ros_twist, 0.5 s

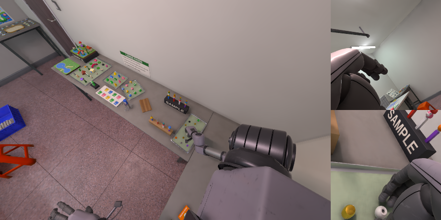R 201 -421 25, 0 0 -100, 71 -71 0, 27, tips 15 26 125, 22 68 126, 5 68 125, -11 40 66, -27 38 60. L 443 257 384, 75 26 -61, -59 -17 -79, 96, tips 15 12 123, 26 -105 124, 5 -106 125, -16 -106 122, -40 -102 103. Base. Camera 197 -55 983, 28 -42 -87, -83 -55 0

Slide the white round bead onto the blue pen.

right_twist: {linear: {x: 0.000, y: 0.000, z: -0.009}, angular: {x: 0.00, y: 0.00, z: 0.00}}
right_gripper: {position: 0.017}
right_thumb: {thumb_x: 0.000, thumb_y: 0.012, thumb_z: 0.000}
right_index: {index_x: -0.002, index_y: -0.015, index_z: 0.000}
right_middle: {middle_x: 0.000, middle_y: -0.010, middle_z: 0.000}
right_ring: {ring_x: 0.000, ring_y: 0.000, ring_z: 0.000}
right_little: {little_x: 0.000, little_y: 0.000, little_z: 0.000}
left_twist: {linear: {x: 0.000, y: 0.000, z: 0.000}, angular: {x: 0.00, y: 0.00, z: 0.00}}
left_gripper: {position: 0.096}
left_thumb: {thumb_x: 0.000, thumb_y: 0.000, thumb_z: 0.000}
left_index: {index_x: 0.000, index_y: 0.000, index_z: 0.000}
left_middle: {middle_x: 0.000, middle_y: 0.000, middle_z: 0.000}
left_ring: {ring_x: 0.000, ring_y: 0.000, ring_z: 0.000}
left_little: {little_x: 0.000, little_y: 0.000, little_z: 0.000}
cmd_vel: {linear: {x: 0.000, y: 0.000}, angular: {z: 0.000}}
